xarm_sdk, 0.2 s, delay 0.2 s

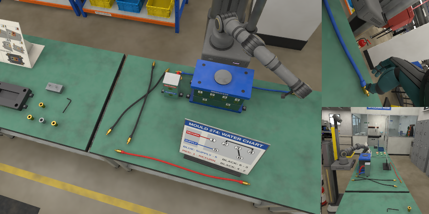R 297 424 60, -7 28 -96, -98 -21 1, 30, tips 12 18 105, 18 61 106, 4 61 105. Base. Camera 1066 -46 1268, -38 -16 -91, -25 97 -7
arm.set_servo_cartesian([296.7, 424.0, 60.4, 179.5, 16.8, -77.9])
arm.set_gripper_position(317)
arm.move_thumb(12.4, 18.1, 104.6)
arm.move_index(17.7, 60.9, 105.6)
arm.move_middle(3.5, 60.7, 105.4)
base.move(0.0, 0.0, 0.0)

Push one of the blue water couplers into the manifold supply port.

arm.set_servo_cartesian([291.0, 439.7, 10.3, 180.1, 17.2, -75.2])
arm.set_gripper_position(320)
arm.move_thumb(12.5, 17.9, 104.6)
arm.move_index(17.7, 60.6, 106.1)
arm.move_middle(3.0, 60.8, 104.9)
base.move(0.1, 0.1, 0.0)
